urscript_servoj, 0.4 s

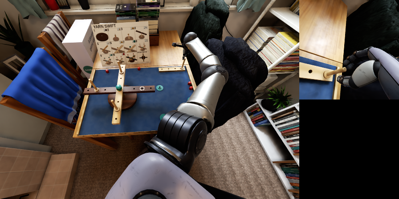R joints 148 99 34 54 59 59 -135, 312 -738 146, -1 2 -100, 21 -98 -3, 26, tips 12 20 105, 20 59 105, 5 59 105, -8 34 55. Torso joints 749. Base. Head -52 59. Camera 92 -57 666, 32 -40 -86, -78 -62 0
servoj([2.5835, 1.7262, 0.5873, 0.9504, 1.0244, 1.0370, -2.3584])
rq_move(173)
set_thumb([0.012, 0.020, 0.105])
set_index([0.020, 0.059, 0.105])
set_middle([0.005, 0.059, 0.105])
set_ring([-0.008, 0.034, 0.055])
set_torso([0.749])
set_base([0.000, 0.000, 0.0000])
set_head([-0.9016, 1.0329])

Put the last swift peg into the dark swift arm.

servoj([2.5964, 1.6359, 0.3889, 0.8341, 1.1935, 0.9080, -2.3637])
set_index([0.020, 0.060, 0.105])
set_base([0.000, 0.000, -0.0003])
set_head([-0.9021, 1.0312])
